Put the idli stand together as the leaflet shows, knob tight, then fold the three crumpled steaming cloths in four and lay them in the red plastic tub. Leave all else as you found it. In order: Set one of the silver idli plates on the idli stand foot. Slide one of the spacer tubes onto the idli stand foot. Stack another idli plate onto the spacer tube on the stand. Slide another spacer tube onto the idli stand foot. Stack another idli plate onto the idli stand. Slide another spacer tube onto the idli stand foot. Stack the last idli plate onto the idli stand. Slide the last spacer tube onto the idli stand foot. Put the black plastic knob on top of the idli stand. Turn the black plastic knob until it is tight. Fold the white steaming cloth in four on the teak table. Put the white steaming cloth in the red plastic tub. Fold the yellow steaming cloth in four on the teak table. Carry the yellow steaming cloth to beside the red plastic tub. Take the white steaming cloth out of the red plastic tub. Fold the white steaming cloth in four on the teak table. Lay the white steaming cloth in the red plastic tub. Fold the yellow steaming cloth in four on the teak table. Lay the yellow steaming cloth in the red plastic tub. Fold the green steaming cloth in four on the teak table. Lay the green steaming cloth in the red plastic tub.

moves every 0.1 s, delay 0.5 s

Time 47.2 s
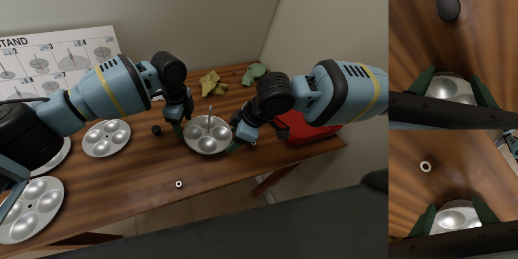C552 R532606319478597508468501405071e619542297 L493605331514599495530500595071e425553286

hold
R495499501 L507500497
R496499501 L506500497
R498499500 L504500498
R500500500 L502500498
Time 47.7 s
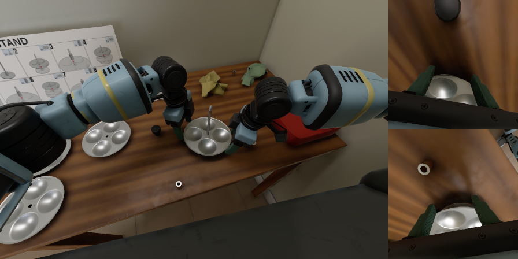C552 R532608319478597508468501405071e619543297 L494607331514599495530500595071e426554286

R502500500500499501500 L500500500
R503500499 L497500501
R505500498 L495500501
R505500498 L495500501
R504500499 L497500501
L498500501
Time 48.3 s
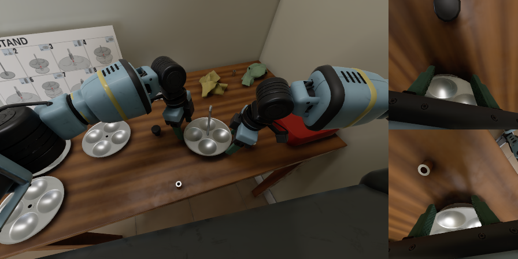C552 R532608319477597508469501405069e620543296 L494607331515599495531500595069e425554286

R501500500
hold
hold
hold
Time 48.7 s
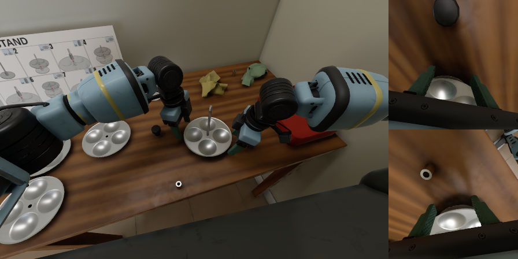C552 R534608318477597508469500405069e621543294 L492607332516599495531500595069e424554286

R502493499 L497490497499498498497
R504485498 L494480494499497496492
R505479498 L492475492498495494500
R506477498 L491475488498494492496
R506478499500499500500 L492482484498494491500e473500490
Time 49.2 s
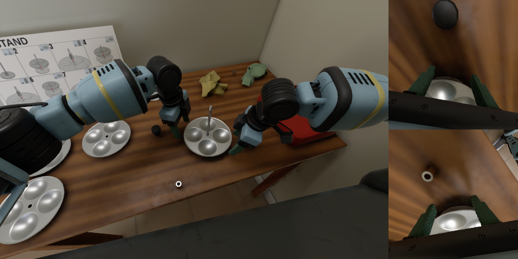C552 R534608318477597508469500405069e622543294 L491607332516599495531500595069e423554286

R506480499500498499500 L494492479498494491497e472505487
R506481499499498499500 L497496472498494490500
R506482499499498499500 L499497465498495489496
R506484499500498499500 L502497460498495489500
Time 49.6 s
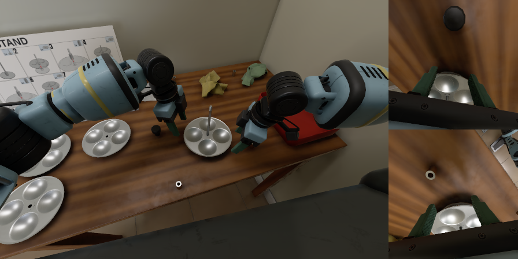C552 R536601317477597508469500405069e624540292 L489598329523597494525500597057e415553283

R505485499500498499500 L505497457498494489497
R505485499499497499500 L507498457498494489500
R505484500499497499500e501490499 L508499459498495490497e479513479
R505482501500498499500 L508500464498495490500e482511480
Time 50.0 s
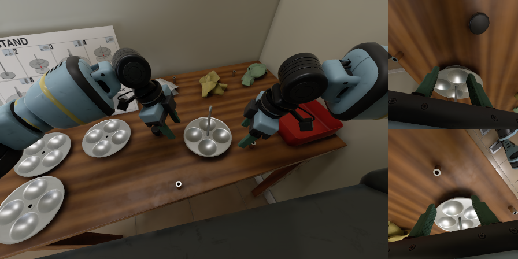C552 R539592317477597507471500404069e626537290 L487595318538592495516499599050e402557276

R504481500500498499500 L507502468498495490497
R503482500500497499500 L506510475499496492500
R503483501 L505517481500497494500
R503486501500498500500 L505518487500497495500
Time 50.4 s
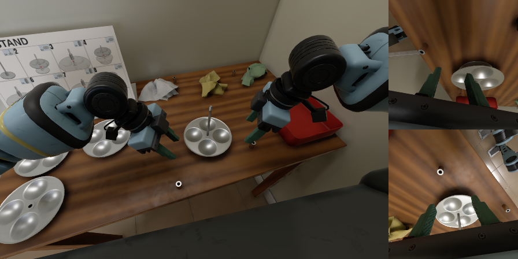C552 R541585316478597506475500403069e627534289 L489593300553585497507499600044e392564267

R502489500 L503515491500498496500
R501495500 L502508495
hold
hold
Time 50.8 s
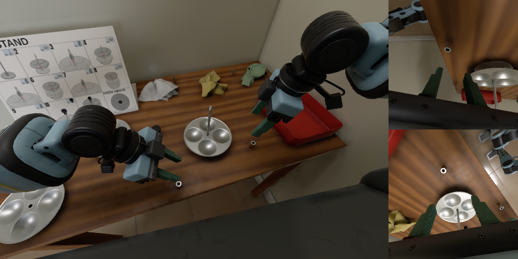C552 R543577317480598505479501402069e628531288 L492596287563577500500500600041e387570258

hold
L499503501500500500497
L499506501
L500510500
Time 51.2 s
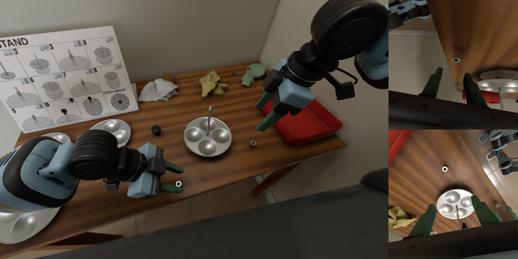C552 R544573317479598505480501402069e628530288 L493601284567574502497500600041e386574255

L500512500
L499513500
L499512500500499500496
L499512500
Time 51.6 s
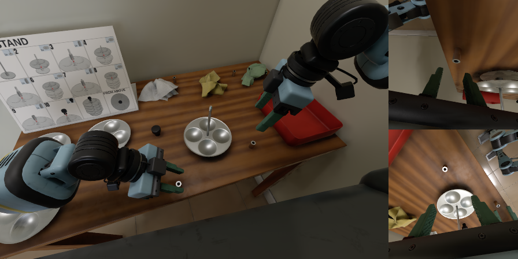C552 R544573317479598505480501402069e628530288 L493603284567574502497500600038e386574255

L499512500
L500509500
L500506500
L500503500
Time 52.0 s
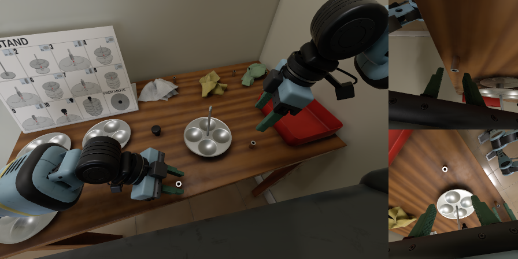C552 R544573317479598505480500402069e628530288 L493608284567574502497500600034e386577253

hold
hold
L500500500500500500466
hold
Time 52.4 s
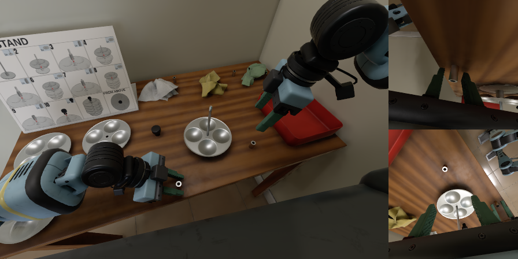C552 R544573317479598505480500402069e628530288 L493612284567574502497500600034e386579251

hold
hold
hold
hold
hold
